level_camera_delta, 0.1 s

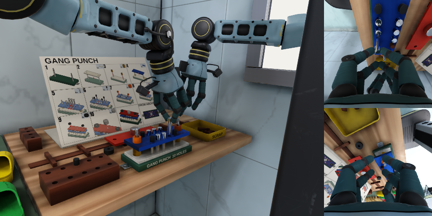R 83 155 668, -19 98 -7, 32 0 -95, 17, tips 19 -16 131, 19 17 131, -19 17 131, -19 -16 131. L 40 172 593, 26 94 23, -66 0 75, 8, tips 18 11 130, 19 -14 130, -19 -4 130, -19 7 130. Base. Camera 295, 1 25 97, 100 -3 0

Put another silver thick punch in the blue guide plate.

R500500500500500500501t500500500i500499500m500499500r500501500 L500503499500500500492t500494498i500510496m500510495r500489495 B500500500
